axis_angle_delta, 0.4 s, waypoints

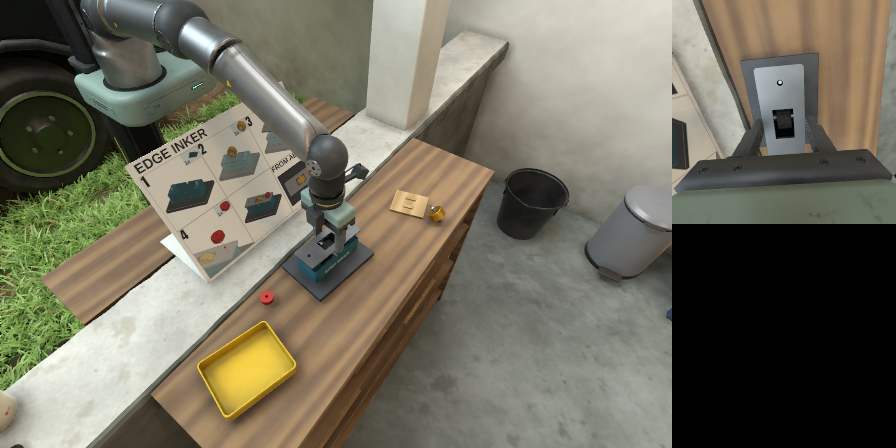R 752 -53 89, 0 0 -100, 99 -14 0, 57. Base. Camera 1079 -460 732, -40 53 -75, 80 60 0

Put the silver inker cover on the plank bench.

position: -0.9 4.2 1.7; gripper: 4.7
